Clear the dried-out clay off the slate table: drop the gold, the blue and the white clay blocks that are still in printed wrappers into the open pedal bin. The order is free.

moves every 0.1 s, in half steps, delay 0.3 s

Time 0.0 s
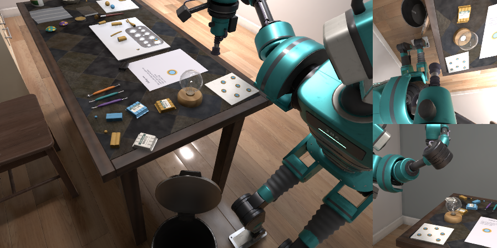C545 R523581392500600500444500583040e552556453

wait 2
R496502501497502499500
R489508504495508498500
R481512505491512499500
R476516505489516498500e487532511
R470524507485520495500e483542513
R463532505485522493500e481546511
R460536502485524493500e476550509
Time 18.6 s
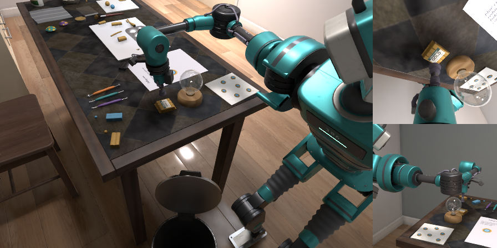C545 R488631414511599505521493598040e537586456

R507540506
R504540505
R503534503
R503526501
R503516501
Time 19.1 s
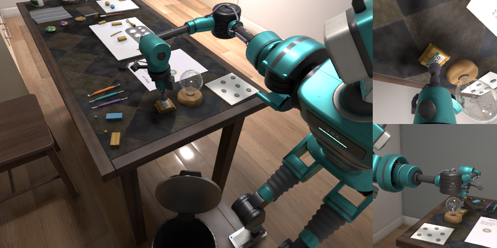C545 R489638415511599505521493598000e538586456

R502510499
hold
hold
R499490498
R496470495
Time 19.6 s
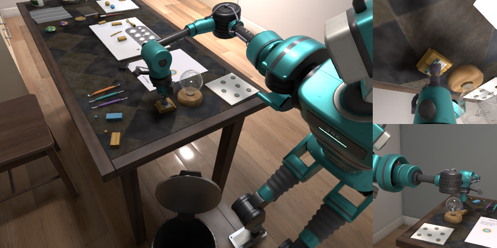C545 R489643415510599505521493598000e538586457

R496448482e493508498
R498436467
R505442438
R512454412
R516472400
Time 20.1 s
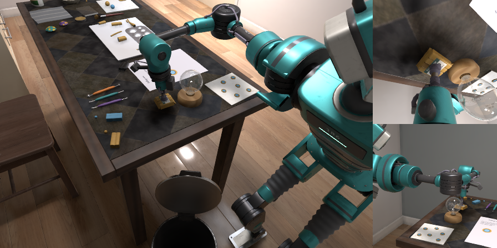C545 R489635412510599505521493598000e537587456

R518488395
R520498394
R522500394499500503500
R522500394499500509500
R522500394499500515500e437500421
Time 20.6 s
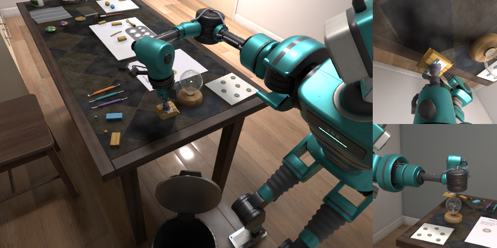C545 R493626387511599505521492598000e523588448

R522504394499500520500e440496413
R523512395498498522500
R524530404498498524500
R524550414500500523500
R523572430499500522500
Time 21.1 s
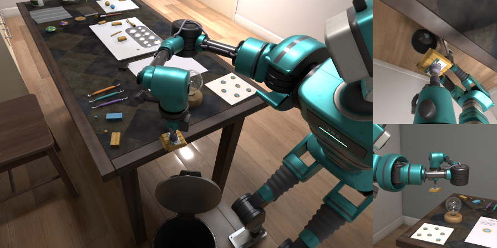C545 R499627357498600506521495598000e505589427

R523588447498500522500
R522598466498500518500e493538447
R518602480500498513500
R516606492
R517604500498500501500
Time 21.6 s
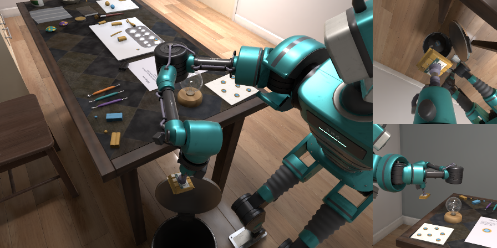C545 R506646338477597505522500598000e496595403

R514592503
R511576502
R508558504
R505538502
R503520501
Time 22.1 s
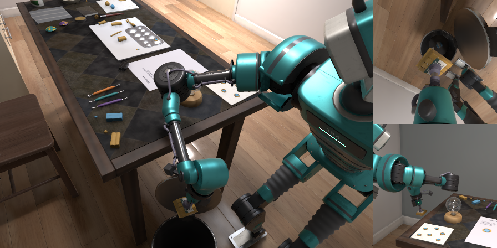C545 R510673336473596505521501598000e497608397

hold
hold
hold
R500498500500500500530
hold
hold
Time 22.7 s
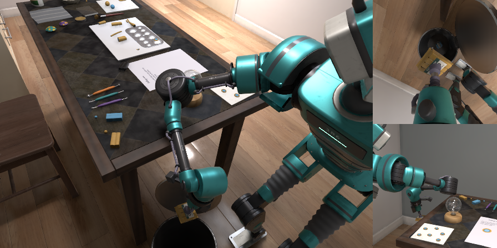C545 R511680336473596505521501598000e498613396

hold
hold
hold
hold
hold
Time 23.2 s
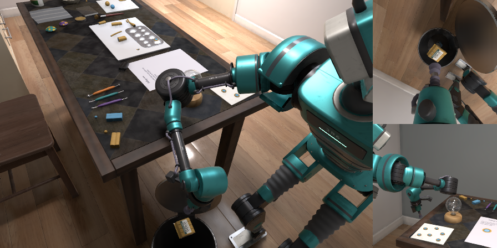C545 R511680336473596505521501598040e498613396

hold
hold
R506484500
R515466499
R523448498
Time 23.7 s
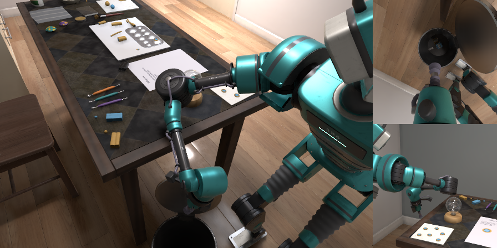C545 R511680336473596505521501598040e498613396

R527432498
R533414496e488462485
R537406497
R535414498
R529428498
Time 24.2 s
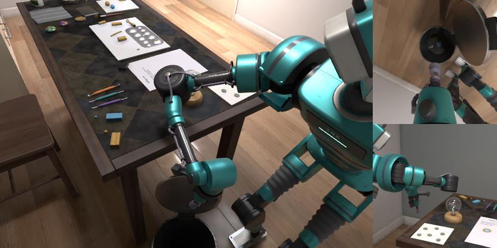C545 R515669336473596505521501598040e497609395

R523446498
R516462498
R506482500
R502496499
hold
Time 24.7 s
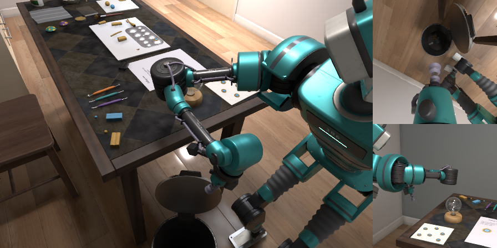C545 R524648336473596504521501598040e495600390

hold
hold
hold
hold
hold
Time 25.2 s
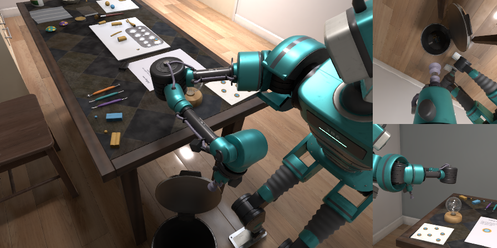C545 R525645335473596505521501598040e494599389

hold
hold
hold
hold
hold
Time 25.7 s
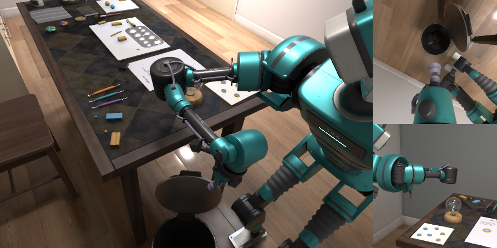C545 R525645335473596505521501598040e494600389

done
